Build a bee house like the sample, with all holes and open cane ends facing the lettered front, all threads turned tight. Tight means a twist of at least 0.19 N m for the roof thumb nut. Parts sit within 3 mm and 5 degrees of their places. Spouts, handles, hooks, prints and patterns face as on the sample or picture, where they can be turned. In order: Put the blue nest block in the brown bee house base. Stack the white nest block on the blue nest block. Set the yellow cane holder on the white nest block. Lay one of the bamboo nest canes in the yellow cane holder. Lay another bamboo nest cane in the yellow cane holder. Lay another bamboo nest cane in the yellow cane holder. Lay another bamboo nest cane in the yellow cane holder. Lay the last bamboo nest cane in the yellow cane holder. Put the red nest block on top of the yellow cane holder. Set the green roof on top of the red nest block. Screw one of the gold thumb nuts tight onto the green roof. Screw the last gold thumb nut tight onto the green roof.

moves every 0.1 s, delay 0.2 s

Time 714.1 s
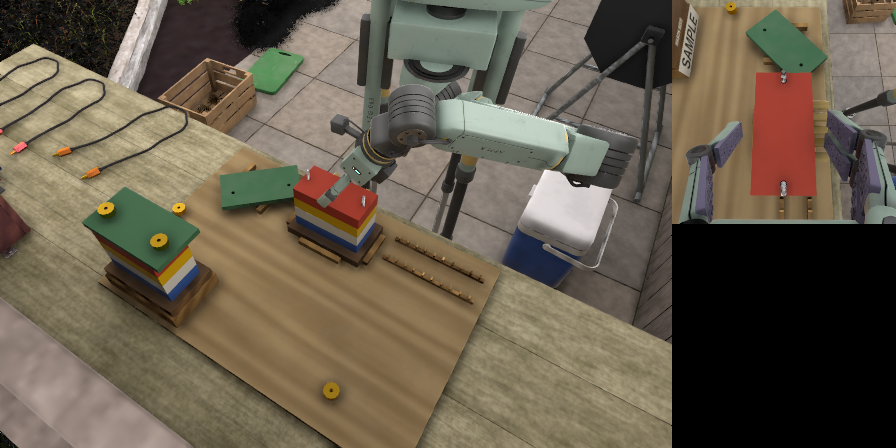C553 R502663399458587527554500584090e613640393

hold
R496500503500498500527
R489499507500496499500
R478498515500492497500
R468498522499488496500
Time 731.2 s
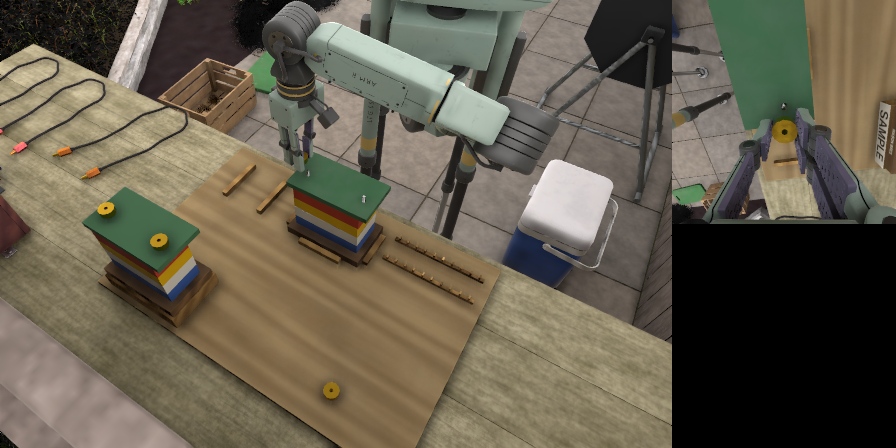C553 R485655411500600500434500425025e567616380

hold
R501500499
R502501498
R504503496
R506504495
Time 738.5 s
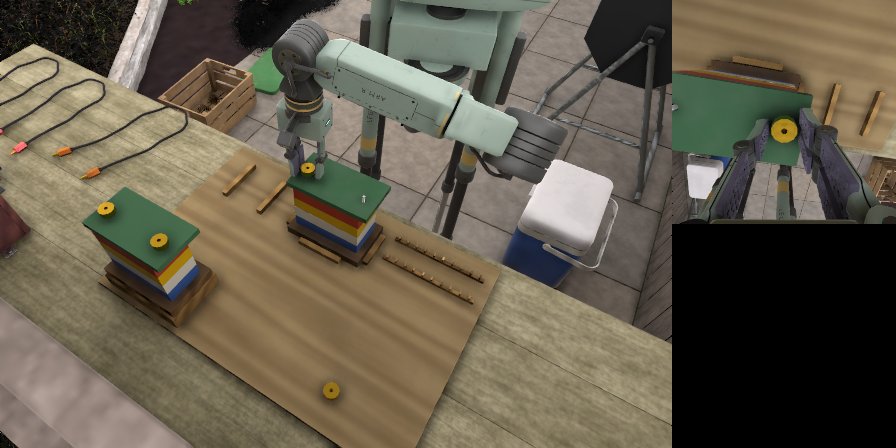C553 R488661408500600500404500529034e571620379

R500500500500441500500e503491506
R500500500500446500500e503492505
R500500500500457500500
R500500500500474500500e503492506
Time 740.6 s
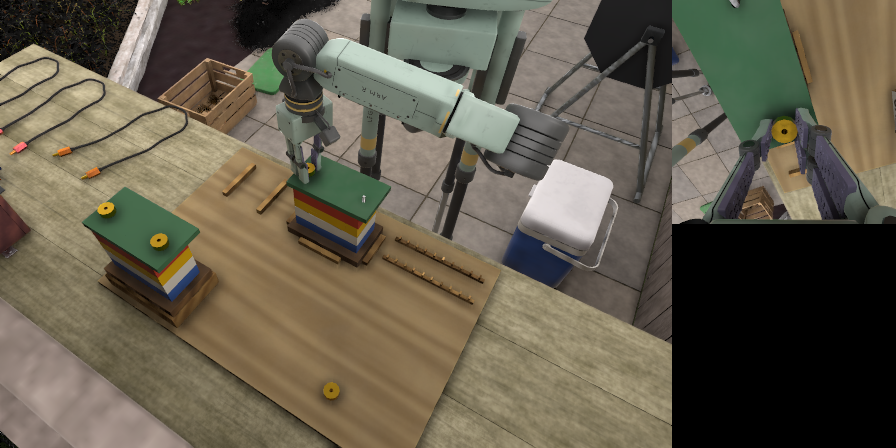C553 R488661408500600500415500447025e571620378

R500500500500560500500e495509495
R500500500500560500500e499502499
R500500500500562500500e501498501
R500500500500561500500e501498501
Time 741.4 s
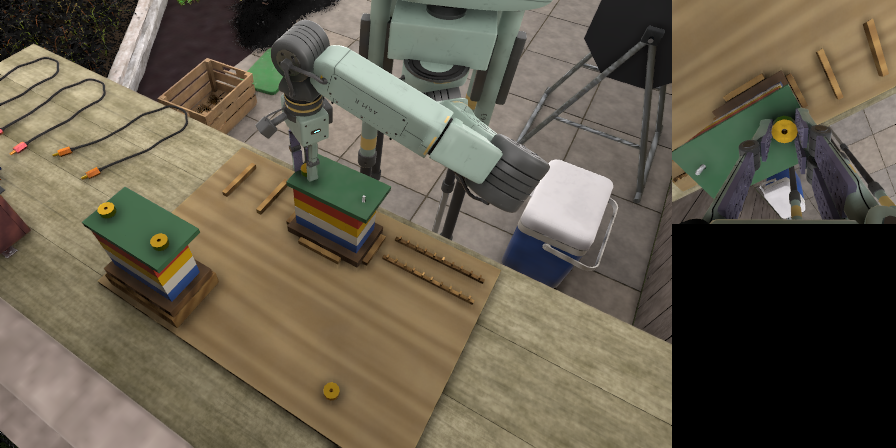C553 R488661408500600500463500593025e566629373

R500500501500562500500e500500500
R500500501500562500500e501498501
R500500501500562500500e502497501
R500500501500561500500e502497501
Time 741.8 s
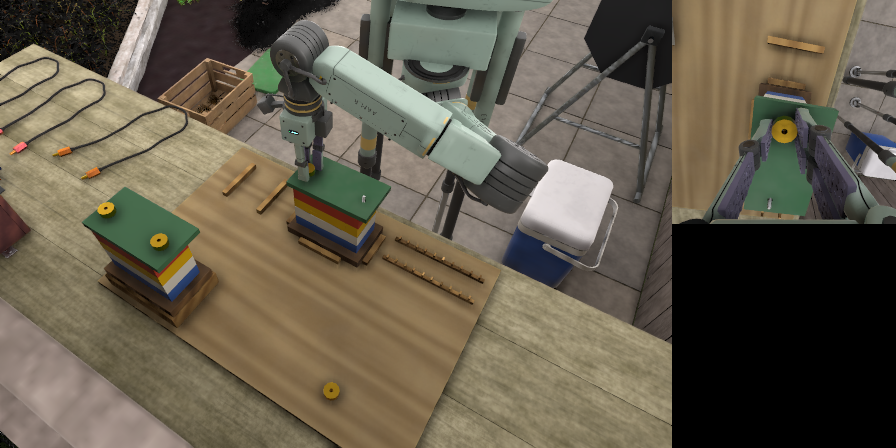C553 R488661408500600500549500587025e565629373

R500500501500561501500e501500500
R500500501500561501500e500501500
R501500501500562500500e500502499
R501500501500562500500e500502499
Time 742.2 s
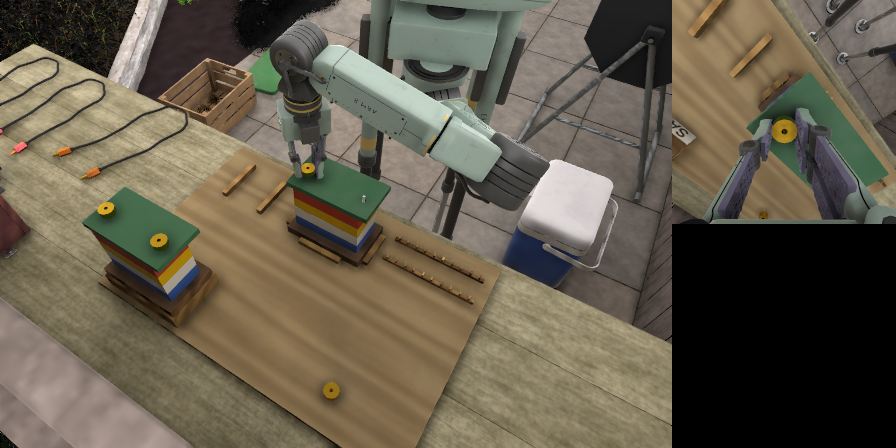C553 R488661408500600500598500518025e566629373

R501500500500561500500e501501500
R501500500500561500500e502499501
R501500500500562500500e502498501
R501500500500562500500e496509495
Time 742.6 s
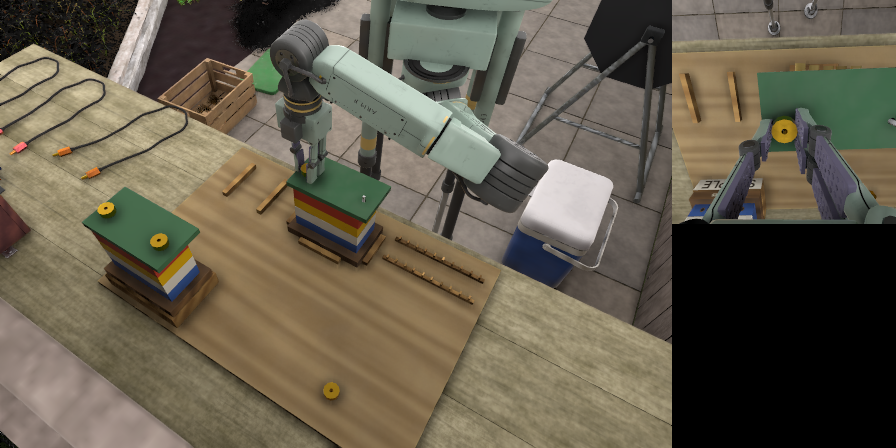C553 R488661408500600500576500435025e565629373

R501500500500557500500e494511495
R501500500500550500500e494511495
R501500500500535500510
R500500500500518500509
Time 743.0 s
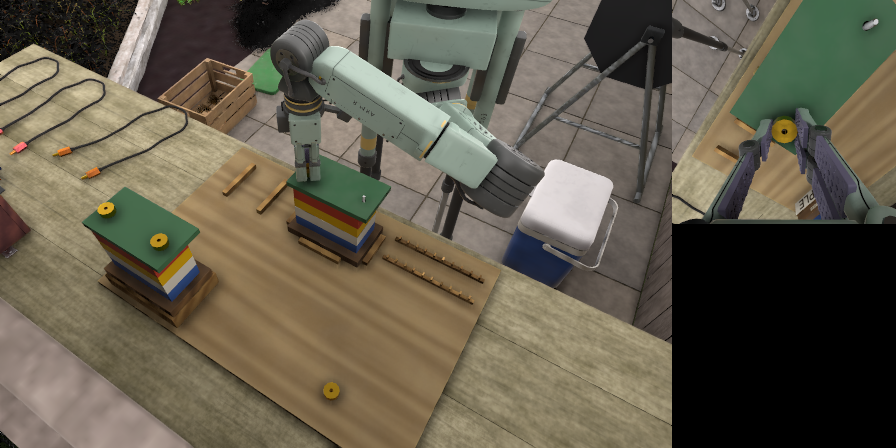C553 R488661408500600500499500400025e564631372

hold
R500500500
R500500500500490500500
R500500500500474500500e510483508
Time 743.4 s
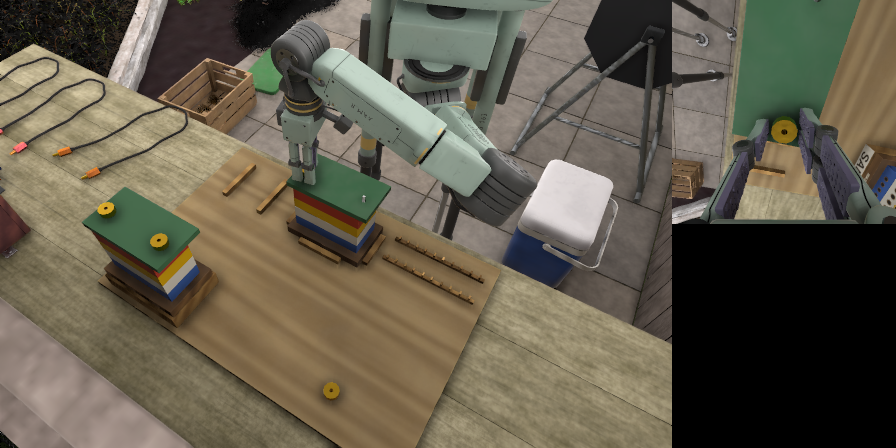C553 R488661408500600500467500406034e562634371

R500500500500458500500
R500500499500448500500e519468517
R500500499501442500500
R500500500500440500500e511480512
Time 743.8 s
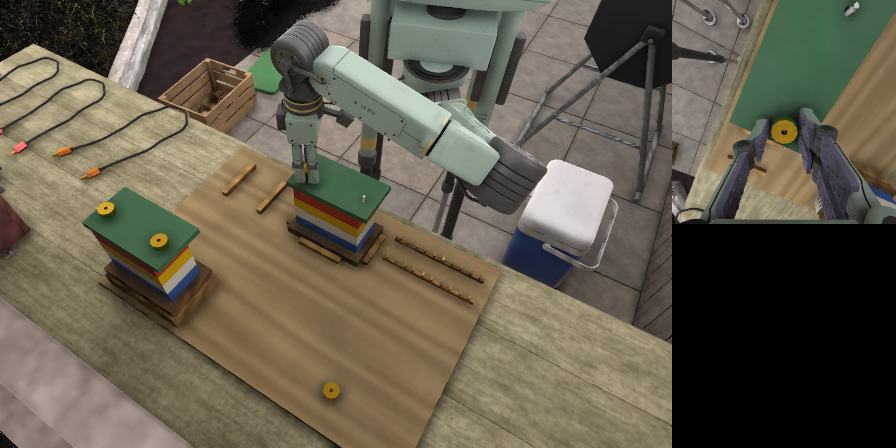C553 R488661408500600500500500400034e566628374

R500500500500438500500e504494504
R499500500500439500500e501500500
R500500499500439500500e500502499
R500500500500439500500e500501499
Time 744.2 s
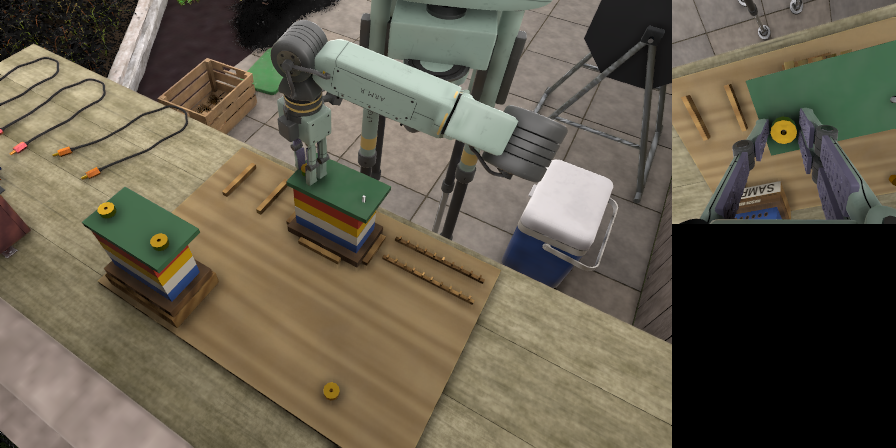C553 R488661408500600500576500435034e571619379

R500500500500439500500e501500500
R500500500500439500500e501499501
R500500500500439500500e499503498
R500500500500440500500e499503498
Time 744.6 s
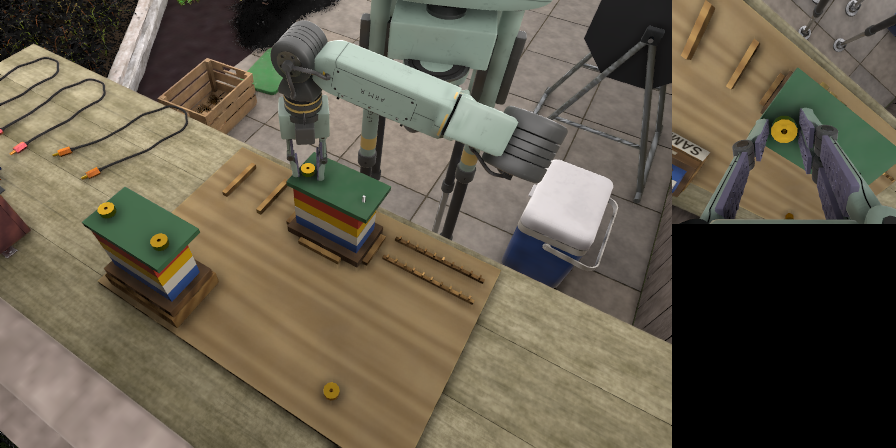C553 R488661408500600500598500518034e571619379

R500500500500438500500e500501500
R500500500500439500500e501498502
R500499500500440500500e500499501
R500500500500439500500e500500500
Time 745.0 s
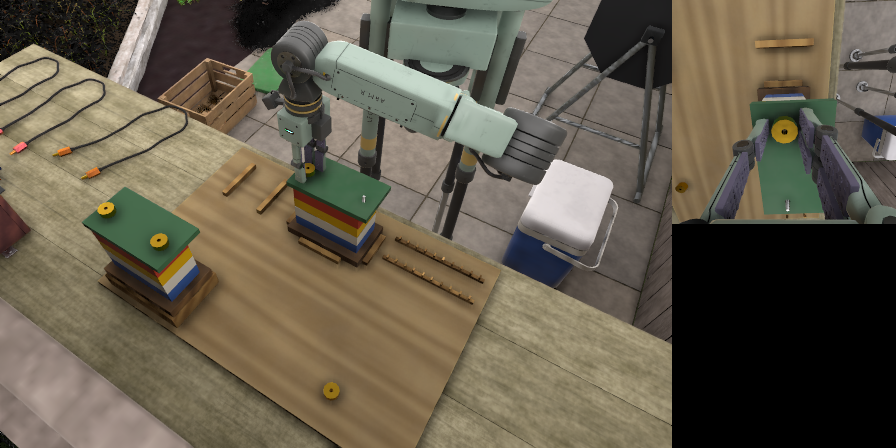C553 R488661408500600500548500588034e571620379

R500500500500439500500e500501499
R500500500500438500500e500500500
R500500500500438500500e500500500
R500500500500438500500e500498501
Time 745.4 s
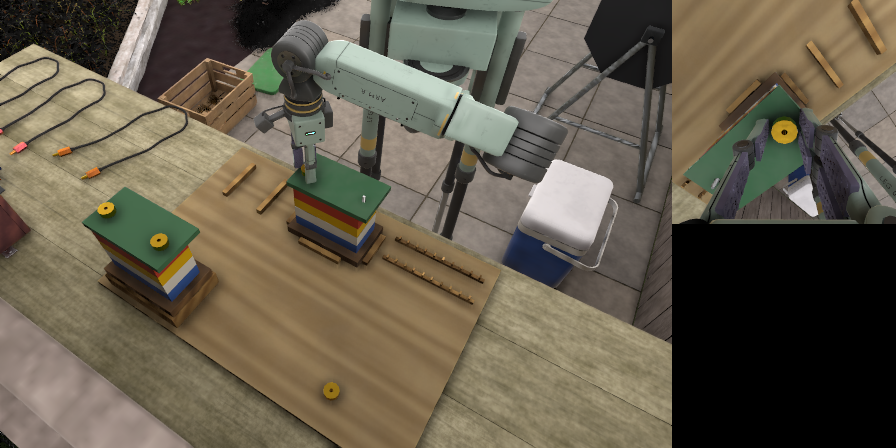C553 R488661408500600500463500593034e571620379

R500500500500439500500e499502498
R500500500501440500500e498503498
R500500500501439500500e500501500
R500500500500439499500e501496503
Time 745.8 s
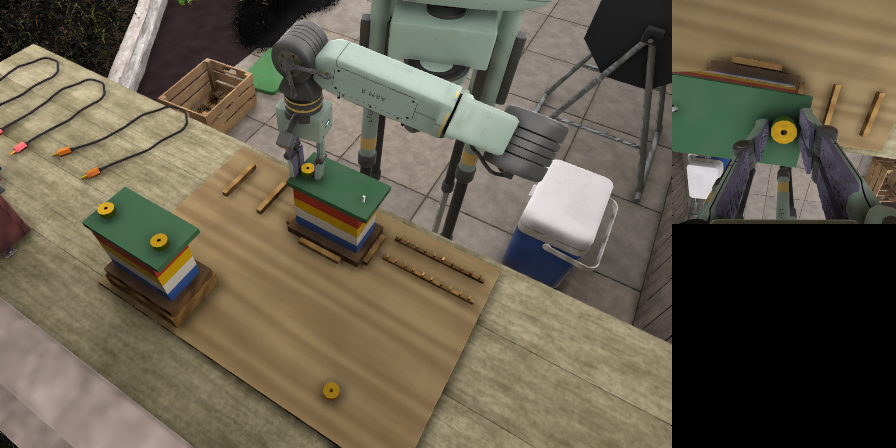C553 R488661408500600500404500529034e571620379

R500500500500443499500e505486510
R500500500500450500500e506485510
R500500500500465500500e503495503
R500500500500484500500
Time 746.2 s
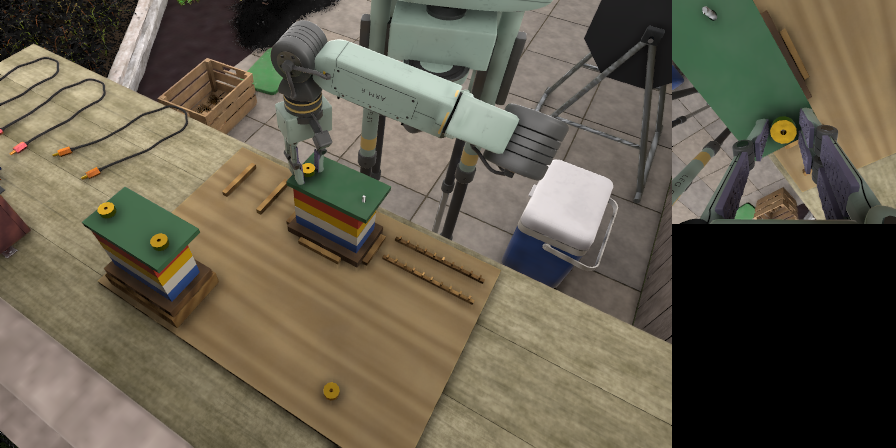C553 R488661408500600500415500447034e572618380

hold
hold
R500500500500500500500
hold
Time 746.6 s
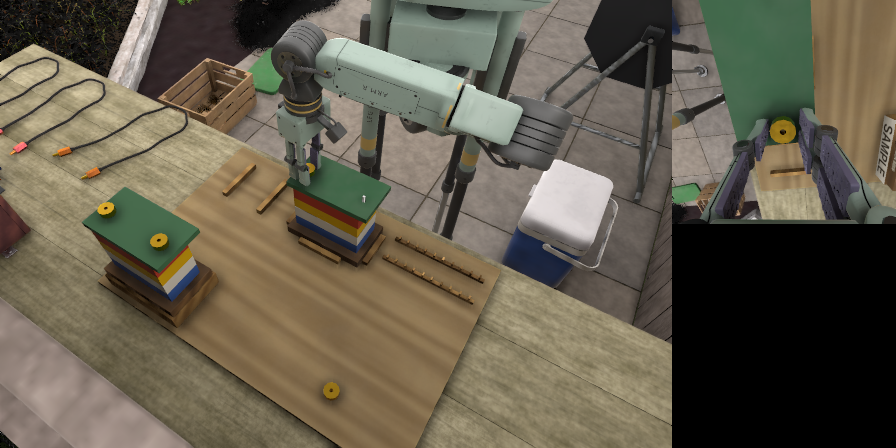C553 R488661408500600500437500422034e572616381

R500500500500500500466
hold
hold
hold
hold
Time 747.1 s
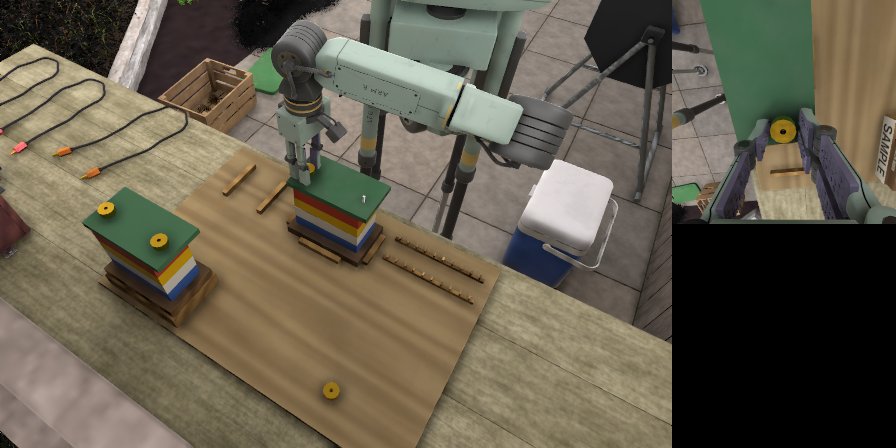C553 R488661408500600500437500422030e572616381

hold
hold
hold
R500500499500509500500
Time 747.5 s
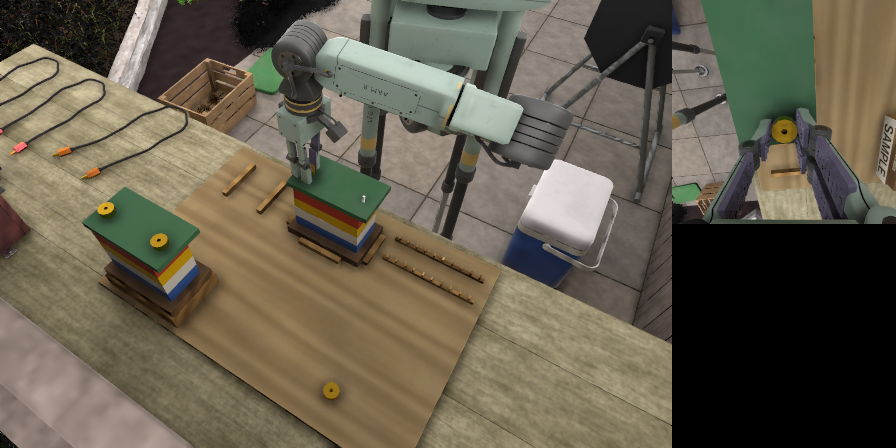C553 R488661408500600500437500423026e572616381

R500500499500525500500e492518488
R500500499500542500500
R500500499500553500500
R500500499500559500500e487524486
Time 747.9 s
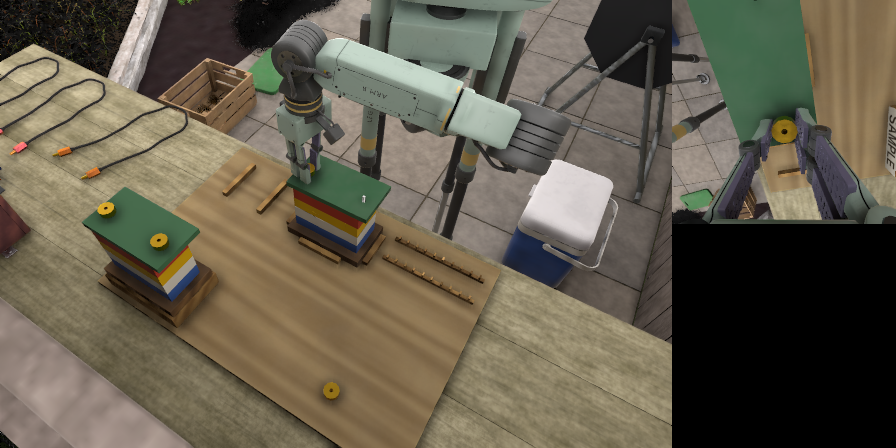C553 R488661408500600500425500434025e571619379

R500500500500560501500e494511494
R500500500500560501500e499503499
R500500500500561500500e500500500
R500500500500562500500e500501499
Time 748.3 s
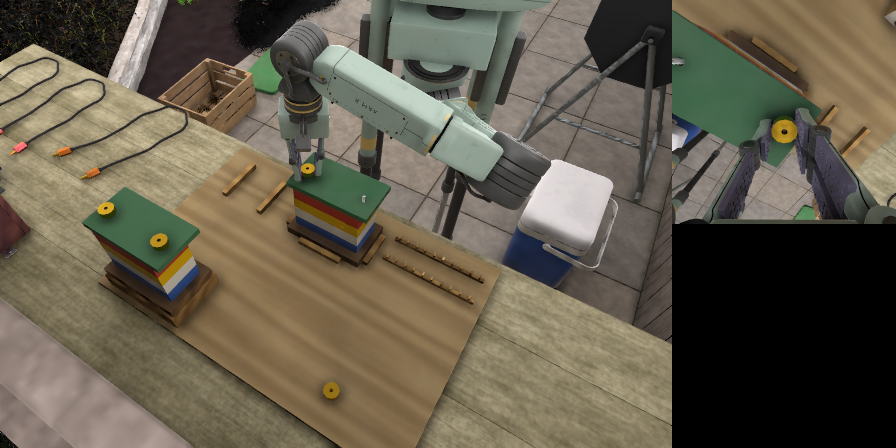C553 R488661408500600500400500509025e566628374

R500500500500561501500e499501500
R500501500500560501500e500501500
R500501500500562500500e499503499
R500501500500561500500e499503499
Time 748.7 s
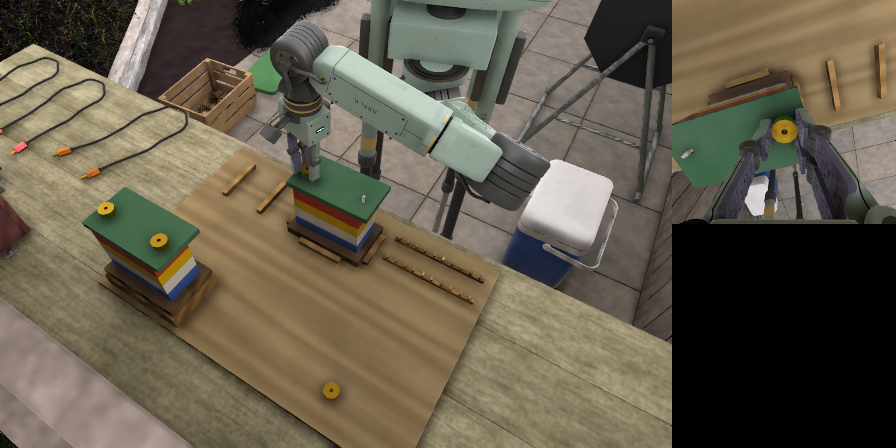C553 R488661408500600500443500582025e566628373

R500501500501562500500e499502499
R500501500500562500500e500501499
R500501501500560500500e500501499
R500501500500561500500e500501500
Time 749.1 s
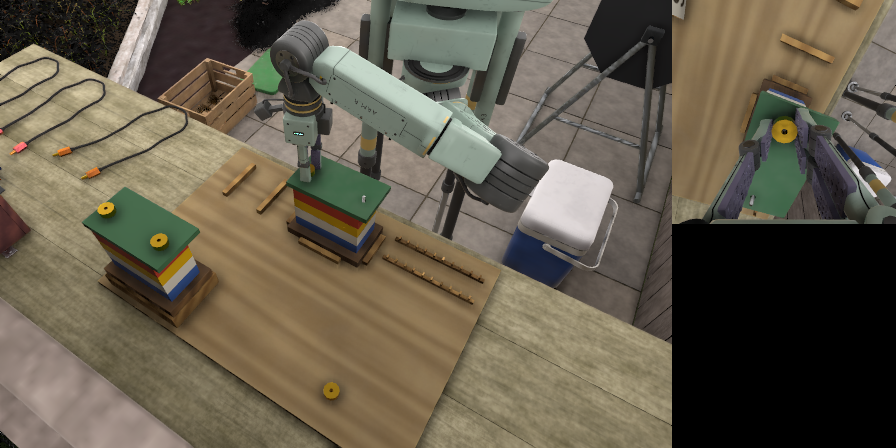C553 R488661408500600500530500595025e566629373

R500501500500562500500e501499501
R500501500500560500500e502499501
R500501500500561500500e502498501
R500501500500562500500e501500500
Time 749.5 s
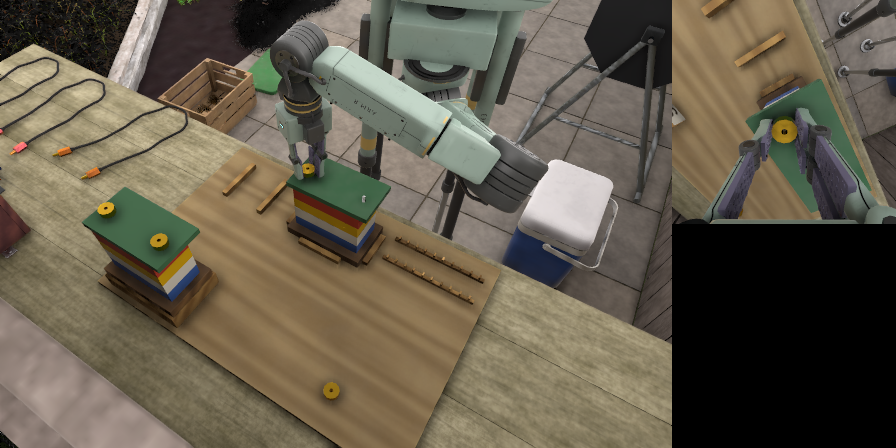C553 R487661408500600500593500538025e566629373

R500501500500561500500e499500500
R500501500500562500500e500502499
R500501500500562500500e500502499
R500501500500562500500e501501499
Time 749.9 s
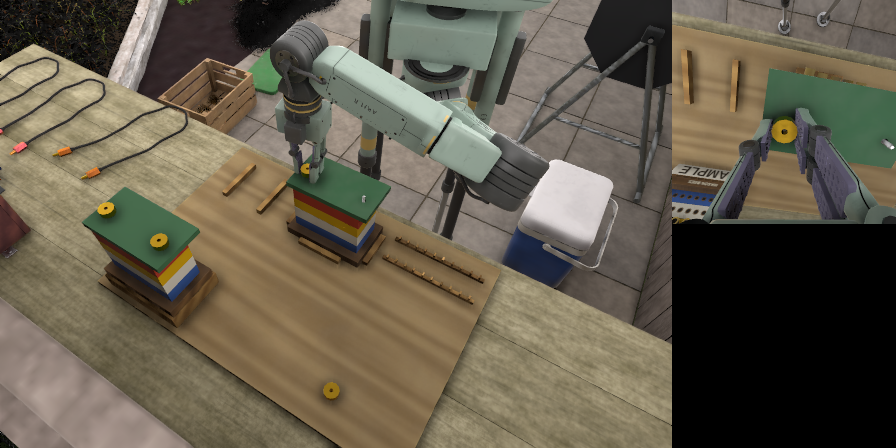C553 R487661408500600500588500452025e566629373

R500501500500562500500e497506497
R500501500500557500500e496509496
R500501500500550500500
R500501500500534500510
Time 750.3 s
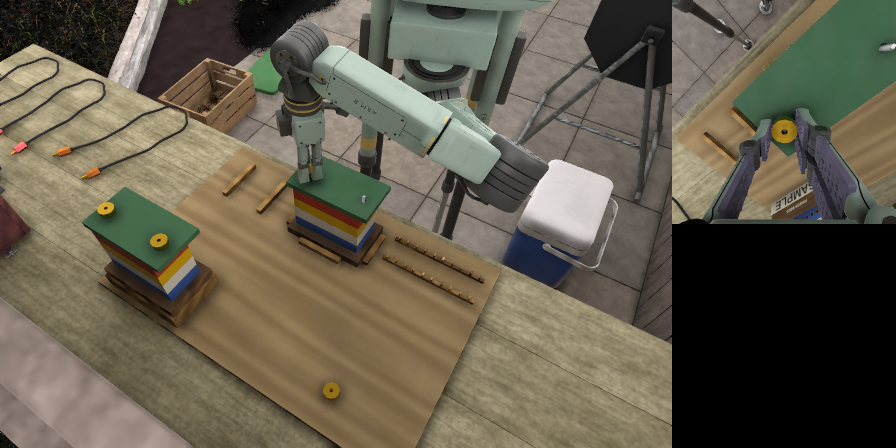C553 R488661408500600500518500402025e565630373

R500501500500516500509
R500501500500504500500
hold
hold
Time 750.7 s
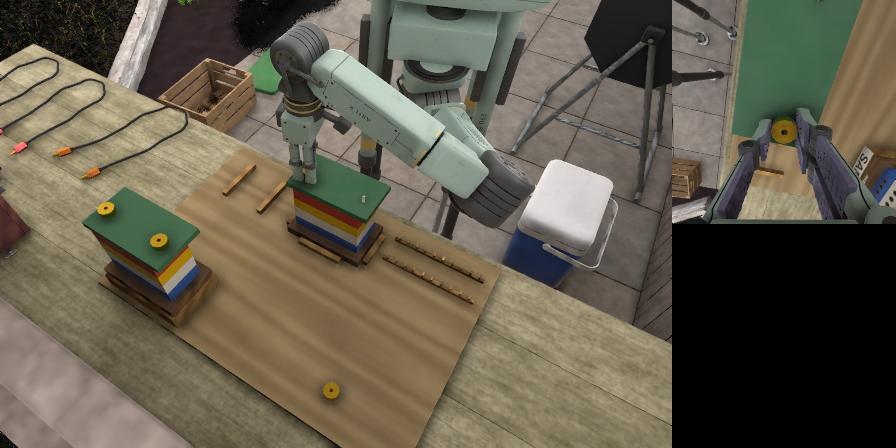C553 R488661408500600500468500405029e562635371

hold
R500499500500491500500e506492503
R500499500500475500500
R500500500500459500500
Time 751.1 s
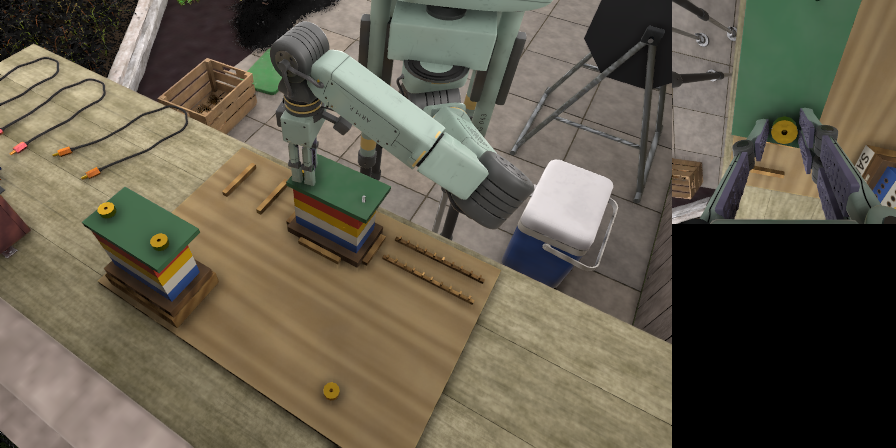C553 R488661408500600500468500405034e562636370

R500500500500447500500e519468516
R500500500500441500500
R501500500500439500500e514476514
R500500500500438501500e506492506
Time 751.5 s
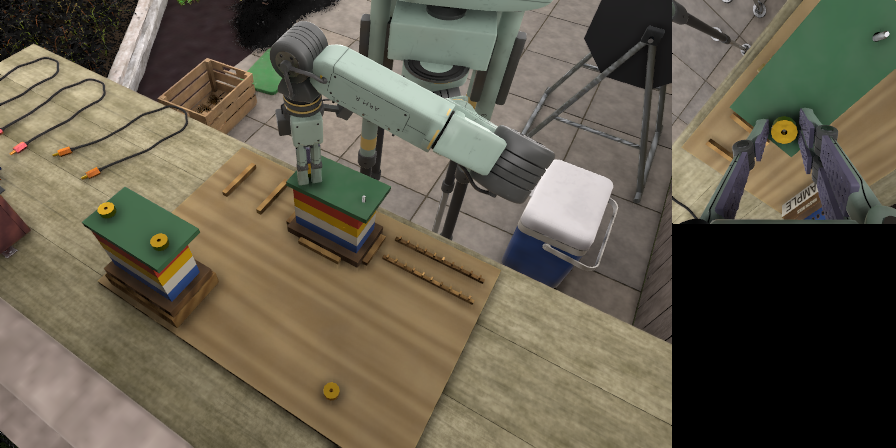C553 R488661408501600500530500405034e567626375

R500500500500439501500e502500501
R500500500500439500500e500501500
R500499500500438500500e500498501
R500500500500439500500e501498501
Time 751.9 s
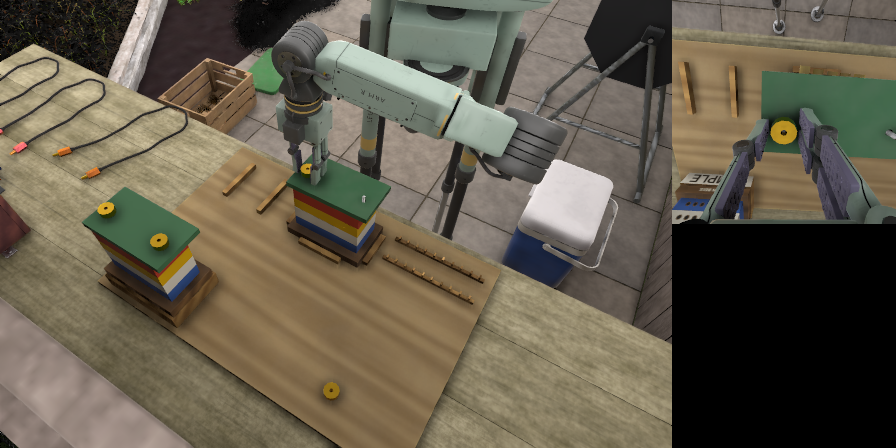C553 R488661408500600500593500463034e571620379

R500500500500439500500e500503498
R500500500500439500500e499503498
R500500500500439500500e500501499
R500500500500439500500e501499500
